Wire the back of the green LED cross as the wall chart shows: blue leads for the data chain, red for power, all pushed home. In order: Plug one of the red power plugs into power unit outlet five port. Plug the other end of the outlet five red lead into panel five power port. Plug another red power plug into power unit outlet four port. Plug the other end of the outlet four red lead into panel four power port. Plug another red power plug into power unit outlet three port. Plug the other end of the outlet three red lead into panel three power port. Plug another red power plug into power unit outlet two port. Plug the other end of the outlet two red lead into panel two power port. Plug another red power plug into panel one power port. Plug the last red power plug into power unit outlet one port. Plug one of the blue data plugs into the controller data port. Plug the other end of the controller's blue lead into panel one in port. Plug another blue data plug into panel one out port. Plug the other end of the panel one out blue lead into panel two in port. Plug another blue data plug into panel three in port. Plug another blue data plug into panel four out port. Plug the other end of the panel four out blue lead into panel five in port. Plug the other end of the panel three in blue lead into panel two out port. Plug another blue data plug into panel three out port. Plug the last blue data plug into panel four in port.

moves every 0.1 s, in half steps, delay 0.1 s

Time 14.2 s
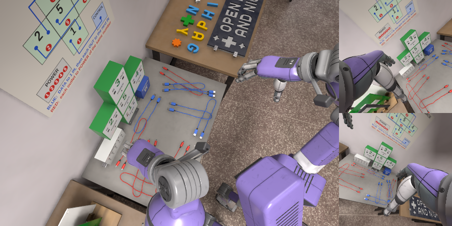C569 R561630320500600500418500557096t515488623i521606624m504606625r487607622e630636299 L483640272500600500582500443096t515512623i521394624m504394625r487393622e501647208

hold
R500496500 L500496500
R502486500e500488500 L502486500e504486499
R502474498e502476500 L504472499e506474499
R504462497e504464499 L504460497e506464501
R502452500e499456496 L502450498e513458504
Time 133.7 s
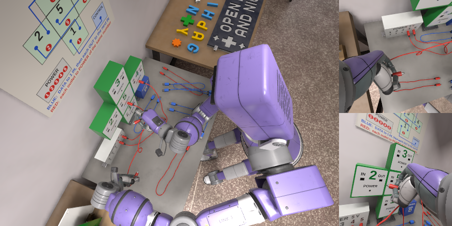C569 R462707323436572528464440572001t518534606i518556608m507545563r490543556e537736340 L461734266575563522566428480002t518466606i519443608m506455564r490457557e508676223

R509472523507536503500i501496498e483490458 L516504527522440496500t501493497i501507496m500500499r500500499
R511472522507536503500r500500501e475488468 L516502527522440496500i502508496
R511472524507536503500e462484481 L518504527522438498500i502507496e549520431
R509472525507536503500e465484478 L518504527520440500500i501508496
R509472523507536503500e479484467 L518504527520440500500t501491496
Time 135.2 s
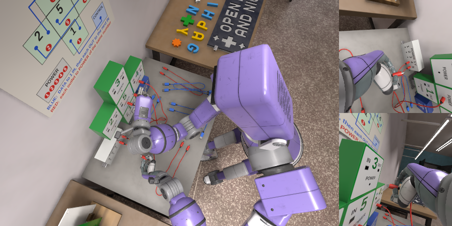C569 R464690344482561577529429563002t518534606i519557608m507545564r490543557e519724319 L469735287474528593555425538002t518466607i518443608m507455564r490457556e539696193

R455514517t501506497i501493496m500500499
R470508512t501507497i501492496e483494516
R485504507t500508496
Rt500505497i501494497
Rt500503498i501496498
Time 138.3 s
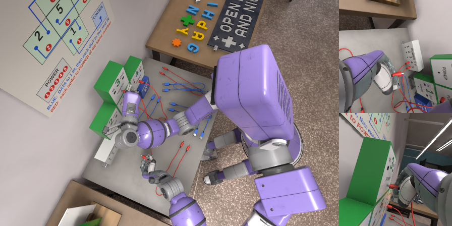C569 R453692349483561577530429563002t517534606i519557608m507545564r490542557e512721323 L469735288474527593555425538002t517466606i518443608m507455564r490457557e539697193

Rt501505498i501494497
Rt501506498m500500499r500501499
Rt501506497i501493496
Rt501507497i501492496
Rt502508496i502491495
Rt502510495i502489494
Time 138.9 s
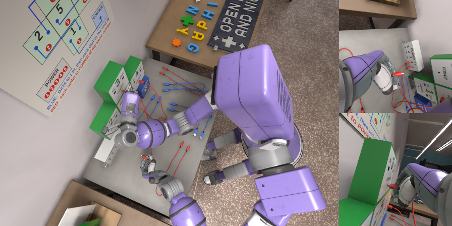C569 R453692349482561577530429563001t517535606i518557608m507545563r490543556e512720323 L469735288474527593555425538002t517466606i518443608m507455564r490457557e539697193

R496500501502502502500t503517491i504484490m500500501r500500501
R494500499503504504500t503520488i504481487
R488500502503504504500t503521488i504480487m499500500r499500500
R485500505501504504500t503521487m500500499r500500499e493490493
R483502506501504504500e492488491
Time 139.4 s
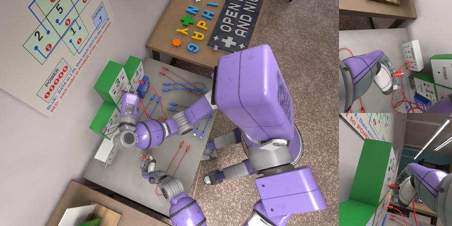C569 R452692349483560579533428561000t516535606i519557608m506545564r489543557e511720323 L469734287474527593555425538002t517466606i518443608m507455564r490457557e539697193

R480502504501506506500t505521487i504480486e490488492
R482504504504508507500e490488490
R482504504503506505500e494490489
R486500503500500500500e495494495
R487498505499494494500e497498505
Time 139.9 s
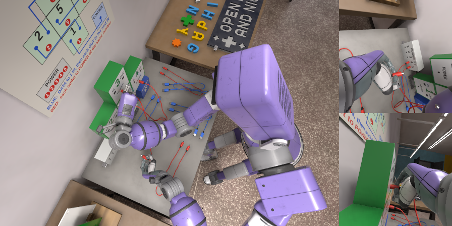C569 R450692349484557580540429558000t515536606i518557609m507545563r490543556e510717320 L469734288474527593555425538002t517466606i518443608m507455564r490457557e539697193

R489498506498490490500e498502513
R489498508498490490500e499504515
R489502508500498498500
R489504504501504504500
R489504504501506504500
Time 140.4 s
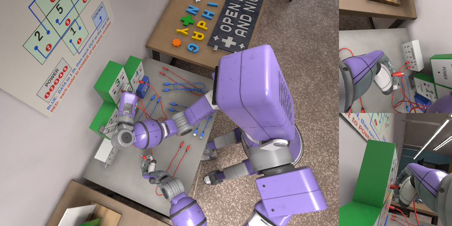C569 R450692350483559579535429561000t515536606i518557609m507545563r490543556e510718322 L469734287474527593555425538002t517466606i518443608m507455564r490457557e539697193

R488502502 L496502501
hold
hold
R496500501499496496500
R504500499498492492500
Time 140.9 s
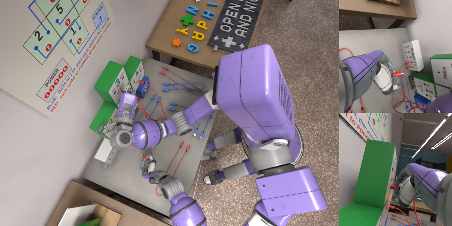C569 R450692350484559579537429560000t515536606i519557609m507545563r490543556e510718322 L469735287474527593555425538002t517466606i518443608m507455564r490457557e539697193

R506500499
R504500499497498496500
Rt502517490i503483489
R500500498500500500500t501512493i502487492m500501499r500501499
Rt501510494i502489493
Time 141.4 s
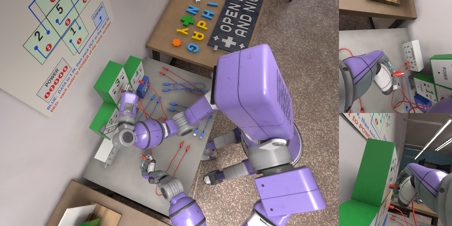C569 R451692350483560578532429562000t517535606i519556609m507545563r490543556e511719321 L469735288474527593555425538002t517466606i518443608m507455564r490457557e539697193

R500500498
Rt501509495i500489493
Rt500503498i500496498
Rt500499500i500501500
Rt500499500
Rt500498500i500502500
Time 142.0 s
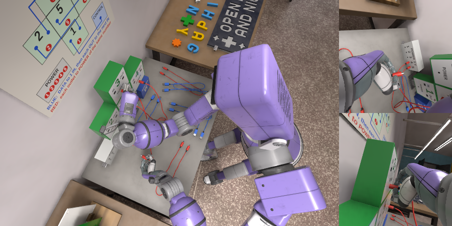C569 R451692349483560578532428562003t517534606i521558609m507546562r490544555e511719321 L469735288474527593555425538002t517466606i518443608m507455564r490457557e539697193

Rt500497500i500502499
Rt500494500i500507499m500499502r500499502
Rt500494500i498508499m500498507r500497506
Rt500497500i498506499m500498507r500497507
Ri498502500m500498508r500497507
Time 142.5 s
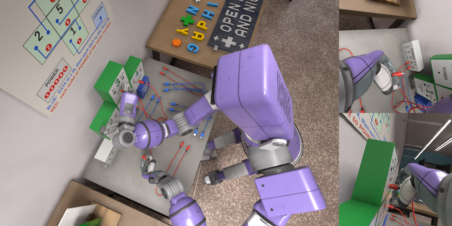C569 R451692349483560578532428562013t517527606i520566608m507544566r490542559e511719321 L469735287474527593555425538002t517466606i518443608m507455564r490457557e539697193

R502498498i498500500m500500506r500499505
R506492489i499499500
R512486479498496498500r500500502 L500500500500498500500
R521488473495488497500e511508496 L498504500496498499500
R527500474492480500500m499500501e522520506 L496510503489496498500
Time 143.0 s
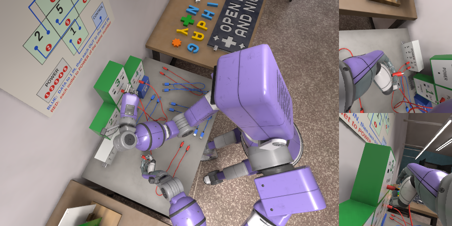C569 R452691346481561577530429564012t517528606i518566608m507544573r490540565e512719320 L469735287473528592554425538002t517466606i518443608m507455564r490457557e539697193

R529524484484470501500e537536521 L493518506479494496500
R531548492478458500500m500500501e553548540 L491524506472490493500
R533562500473450497500e563554559 L489526506467486488500i501506497
R533566502473448495500e573552557 L487528507466484484500t500495498i502507496e460516553
R533568502474450491500e583548547 L487530509465484480500t500494497r500500499e457518560
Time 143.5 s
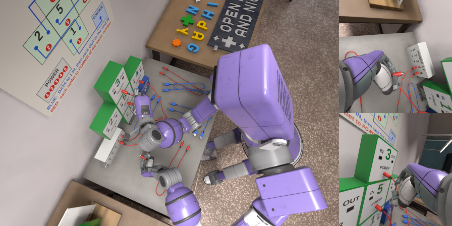C569 R460701342458573554503442581012t517528606i518566608m506544574r490540566e523729328 L466741288469549581546433558002t517466606i518443608m507455564r490457557e533698199

R531566502476450491500e586540544 L486530509467486478500t500493497i502508495m500500499
R525552501480460492500e571528541 L478530513474488481500t500492496i501508495
R516536501484470493500 L468532515483490485500t501491496i501509495
R508520500491482496500 L456532517490492490500t501492496i500508496
R504508501 L449532520t501495498i500505498
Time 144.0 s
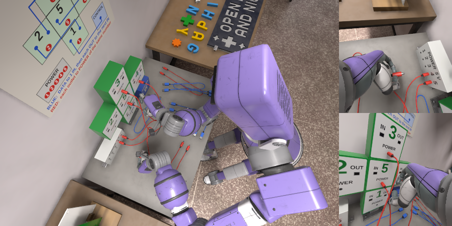C569 R466715341450584522468459585012t517528606i518566608m506544574r490540566e542738339 L460750291470571564528442576001t516466607i520444608m507455563r490457556e522700215

R500502500 L446532523t501494497i500506497
L444532524t501493497i501507496
L443532522t501492496i501508495
L443532522t501491496i501509495e481496555
L445530521t501490495i502509495
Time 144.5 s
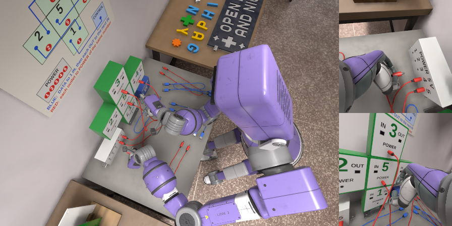C569 R466716341450584521467459585012t517528606i518566608m506544574r490540566e543738340 L446759296471572563526442577002t517466607i519444608m507455563r490457556e516701229

L447528521
R500500500500500498500 L462522516
L476514511
L489506504
Lt501493497i501506497
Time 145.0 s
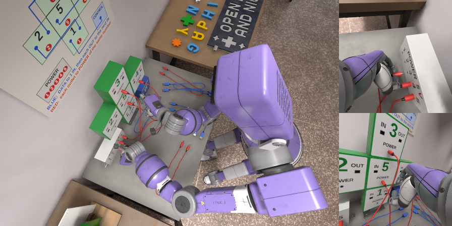C569 R466716341451584521467460585012t517528606i518566608m506544574r490540566e543738340 L435765301471572563527442577001t517466607i519444608m507455563r490457556e513700242

Lt500496498i500504498
hold
Lm500500501r500500501
L498502500
L493504504497496496500
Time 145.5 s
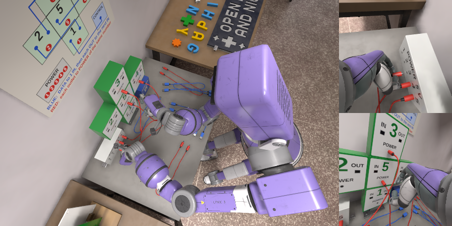C569 R466716341451584521467460585012t517528606i518566608m506544574r490540566e543738340 L435765301470571563527442577002t517466607i519444608m507455563r490457557e513700243

L489504508496492493500
L486502511
L487502507
L492500502
Lt501495498i501505497
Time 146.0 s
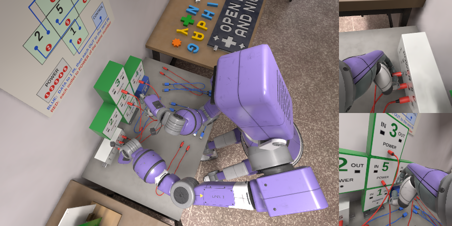C569 R466716341451584521467460585012t517528606i518566608m506544574r490540566e543738340 L433766302471574561522443579002t516466606i518443608m507455564r490457557e512699250

Li501506497
Lt502494497i502507496r500500499
L496500503500498500500t502492496i502508496m500500499
L496498501498492500500t502491496i502509495
L496494501496488503500
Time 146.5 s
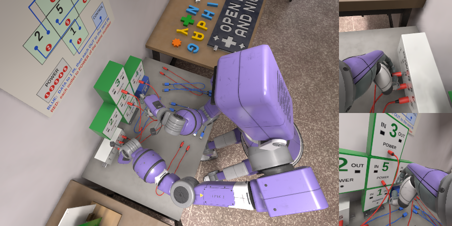C569 R466715341451584521467460585012t517528606i518566608m506544574r490540566e543738340 L433766302470574561521443579001t516466606i520444608m507455563r490457556e512699250

hold
L496498501500496500500
L496498501
hold
hold
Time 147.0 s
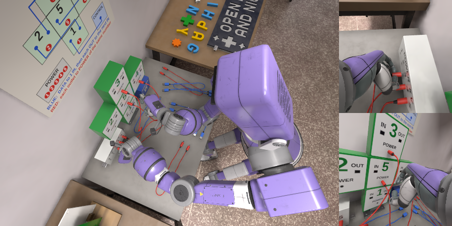C569 R466715341451584521467460585012t517528606i518566608m506544574r490540566e543738340 L432765302467574558517444581001t515466606i520444608m507455563r490457556e511698251

L496498503498494502500t504488494i501511494
L495498505499488504500t504482489i502517489m500500501
L489498506498488502500t505479486i502520486
L485496507498492498500
L483496506497494496500t507479487m500500499
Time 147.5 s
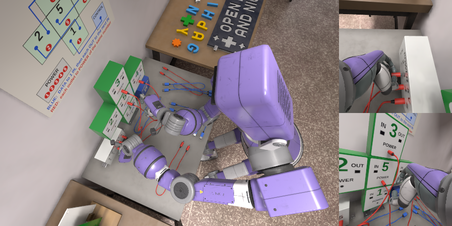C569 R466715341451584521467459585012t517528606i518566608m506544574r490540566e543738340 L431765303462574555512445583001t513465606i519444608m507455564r490457556e511698254

L482498504497492496500
R498502500 L485496505497490496500
L487496505499492494500
L490496502500498498500
L487496498501506506500
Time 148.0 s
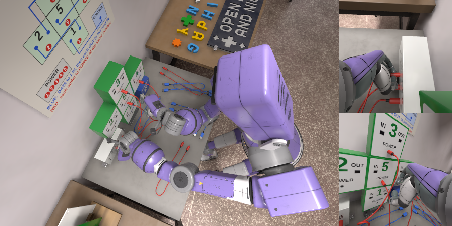C569 R466715341451584521467459585012t517528606i518566608m506544574r490540566e543738340 L430765303462577551504446584000t512464606i519444608m507455563r490457556e511695263

L487498498502512510500
L490502500504510507500
L490502502500502502500
L491500504499496496500
L491498504499494496500
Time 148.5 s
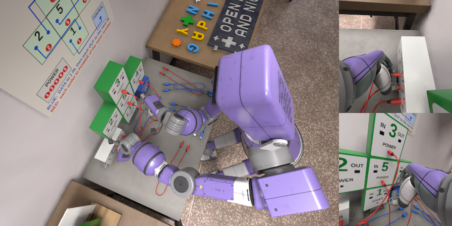C569 R467715341450584521467459585012t517528606i518566608m506544574r490540566e543738340 L430765303462575554510446583000t512464606i519444608m507455563r490457556e511697259

hold
hold
L496498499501506504500
L502500498502510508500
L504500497
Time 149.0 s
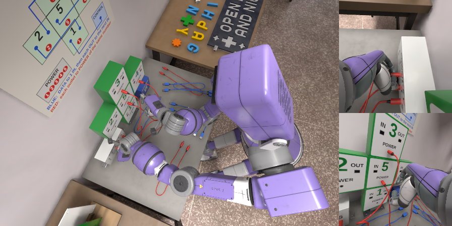C569 R466716341451584521467460585012t517528606i518566608m506544574r490540566e543738340 L430765303462575554511446583000t512465606i519444608m507455563r490457556e511697259

L502500498
Lt507480488i504519487
Lt507481488i504518488
Lt506483490i503516490r500500499
Lt505488494i502510493m500500502r500501502
Lt505499498i500499498m500502507r500502506
Lt504506501i499491499m500500508
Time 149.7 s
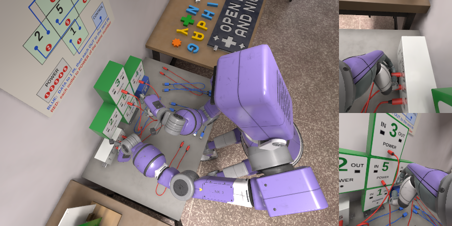C569 R466716341451584521467460585012t517528606i518566608m506544574r490540566e543738340 L430765303462574555513446583000t513465607i519444608m507455563r490457556e511698256

Lt503507500i498490500m500499507r500501506
Lt502508500i498490500m500500506r500501507
Lt501504500i499496501r500501507
Lt500501500r500500506
L502500500502502500500t500499500i500501500
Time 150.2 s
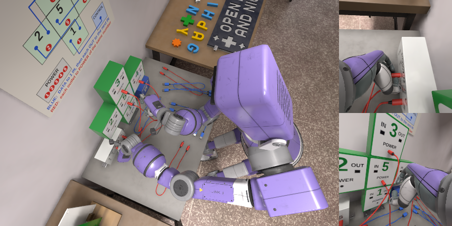C569 R466716341451584521467460585012t517528606i518566608m506544574r490540566e543738340 L430765303462574555513446583014t518473606i517432608m507457574r490460566e511698256

L507492493502508500500e500498467
L514484481504514501500e498500437
L526476468504520501500i500501500r500500499
L539470461504522501500r500500497
L558470462504516501500
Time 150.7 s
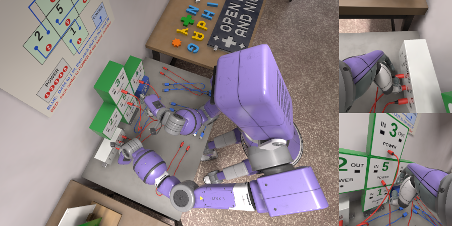C569 R466716341451584521467460585012t517528606i518566608m506544574r490540566e543738340 L433762299467573560520444580013t518473606i517433608m507457574r490460569e511698244

L574474463504510501500r500500498
L585478465e533504412
L589478464500504498500e535500420
R502500500502500502500 L586482472496512501500e531498431
R506502501503502504500 L576486483495522503500e527496443
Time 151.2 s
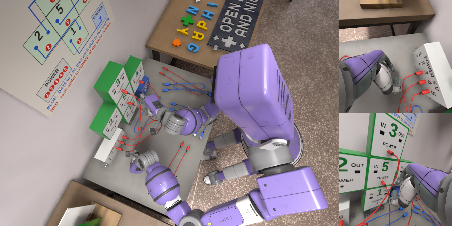C569 R466716341451584521467460585012t517528606i518566608m506544574r490540566e543738340 L453755290471571564528443577012t518472606i517434608m507457574r490460566e519699220

R511502502505504505500 L564490495491538506500e521490455
R513502502507504505500 L556492505487550509500e515486464
R513504502507504505500 L553496510486556513500e512484469
R515504501507504507500 L551496512489556515500e512484469
R515504501507504507500 L549496512491556516500e512484471
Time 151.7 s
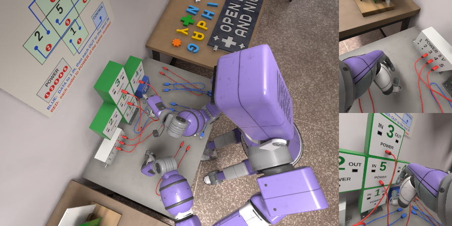C569 R469716342448581526471454584012t517528606i518566608m506544574r490540566e547739342 L471753289488576564558453567012t518472606i517434608m507457574r490460566e524697208

R515504501507504505500 L550496514493558516500e514484471
R511506502505504503500 L552498516493560518500e515486473
R510510500 L552502516494558520500e514488477
R507512503498502500500 L553506520496558519500e513490481
R503512504496502501500 L553508522498558519500e509492486
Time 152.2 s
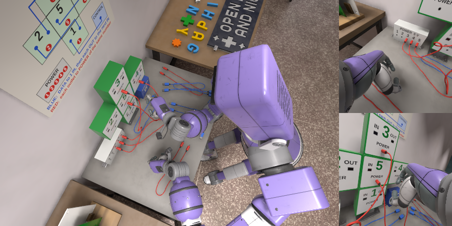C569 R472718342446578532475449582012t517528606i518566608m506544574r490540566e551739344 L485752292508581559590469530012t518472606i517434608m507457574r490460566e528693201

R501514504494502499500 L554512524500558518500e508494488
R501514504493502497500 L554514524500556520500e504494491
R501514504493502497500 L554512524502556520500
R501516504493502497500 L554514526504556520500
R501512504494502499500 L550522525506552517500
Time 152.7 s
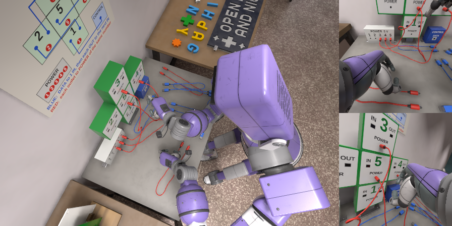C569 R472721343447580529476454585012t517528606i518566608m506544574r490540566e553740344 L500755298522584549597487480012t518472606i517434608m507457574r490460566e529692198

R500510502496500499500 L546530523505544515500
R500506500 L530532518502530512500
R500504500498500500500 L517530515501516506500
L507520507
hold
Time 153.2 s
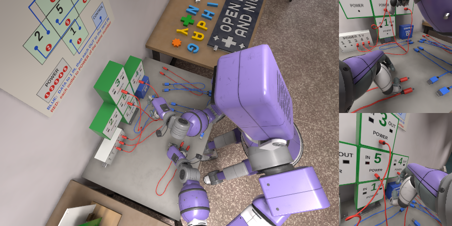C569 R473723343448581526477457587012t517528606i518566608m506544574r490540566e554740344 L509762303527586544586500448012t518472606i517434608m507457574r490460566e529694200

L500500500500500500500
hold
L500502502
L502516510500502500500
L506532519500504502500e494520522
L507540523500504502500e495526527
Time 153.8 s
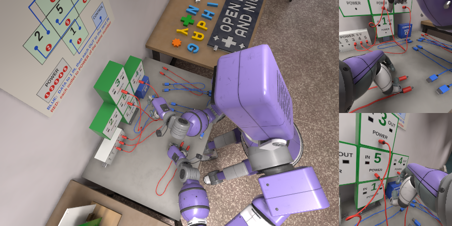C569 R473724343448581526477457587012t517528606i518566608m506544574r490540566e554740344 L510764304527586543585500447012t518472606i517434608m507457574r490460566e529696202

L502538522500504500500e497528527
L498532519e497524523
L493522518e496516519
L490516512e495510515
R500500502 L492512512e496510513
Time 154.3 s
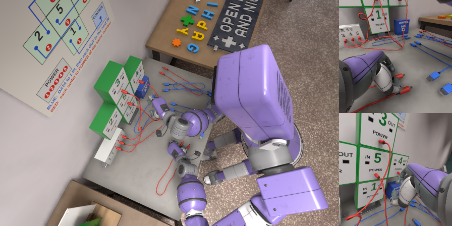C569 R473723343448581526477457587012t517528606i518566608m506544574r490540566e554740344 L510772310528586542583500445012t518472606i517434608m507457574r490460566e527700208

L491502506
hold
Li500499501
hold
Lt499500501i500498501
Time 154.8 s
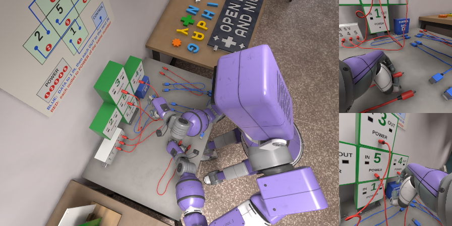C569 R473723344448581526477457587012t517528606i518566608m506544574r490540566e554740344 L509774311528586543583500445012t518472606i518435607m507457574r490460566e526701210

Lt499497500i500502500
Lt499495500i500505500
hold
Li501505500
Lt500498500i501505500
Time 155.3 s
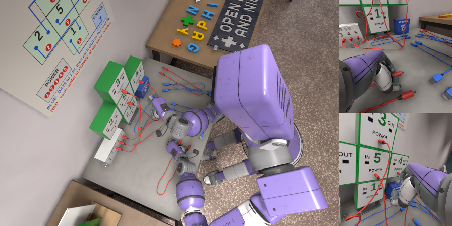C569 R473723344448581526477457587012t517528606i518566608m506544574r490540566e554740344 L509774311528586543583500445006t518469606i518438608m507457574r490460566e526701210

hold
Lt499497500i500505500
Lt500500499i500501499r500500499
Lt500496498i501504498m500500497r500500497
Lt500493496i501506496
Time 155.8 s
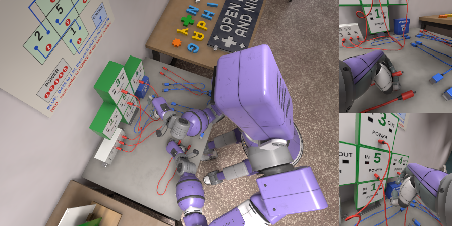C569 R473723344448581526477457587012t517528606i518566608m506544574r490540566e554740344 L509774311528586543583500445003t518467606i518443608m507457574r490460566e526701210

Lt500494497i501505497m500500497r500500497
Lt500496499i500504499m500500497r500500497
L502498498t500498500m500500497r500500497
L505486495m500500497r500500497
L509474494m500500497r500500497
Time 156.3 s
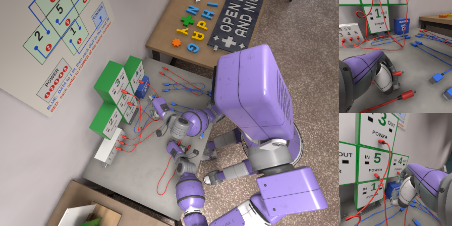C569 R473723344448581526477457587012t517528606i518566608m506544574r490540566e554740344 L509774311528586543583500445001t518466606i518443608m507457570r490460561e526701209

R500500498 L513458491m500500497r500499498
L516454489498498500500m500500497r500499498
L513462491m500499498r500499499
L509478494500500500500
L504488497r500499499
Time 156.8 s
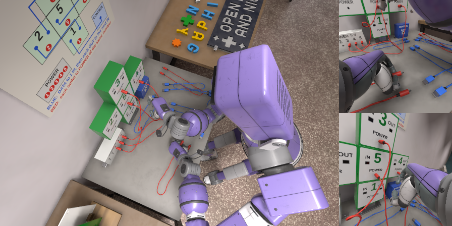C569 R473723343447581526477457587012t517528606i518566608m506544574r490540566e554740344 L512765309527587542584500446002t518466606i518443608m507456565r490459558e527697205

hold
hold
hold
R500502500 L488494490499486496500
R502504498498500498500 L475488478498470492500e518504486
